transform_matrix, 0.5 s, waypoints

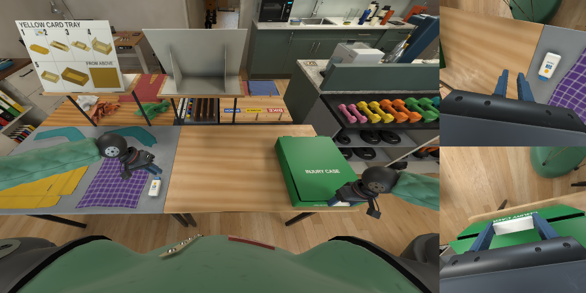R 326 -521 114, -7 0 -100, -1 100 0, 80. L 442 280 181, 0 -43 -90, 0 90 -43, 20. Base. Head 0 52. Camera 132 -1 764, 61 0 -79, 0 -100 0
right matrix: -0.998 -0.011 -0.068 0.326 -0.011 1.000 0.001 -0.521 0.068 0.001 -0.998 0.114; gripper: 0.080
left matrix: -1.000 0.002 0.001 0.442 0.001 0.903 -0.429 0.280 -0.002 -0.429 -0.903 0.181; gripper: 0.020
base: 0.000 0.000 0.000
head: 0.002 0.906

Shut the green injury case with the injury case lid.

right matrix: -0.997 -0.011 -0.077 0.324 -0.011 1.000 0.000 -0.521 0.077 0.001 -0.997 0.098; gripper: 0.076
left matrix: -1.000 0.002 0.002 0.442 0.001 0.904 -0.429 0.280 -0.003 -0.429 -0.904 0.181
head: 0.000 0.905
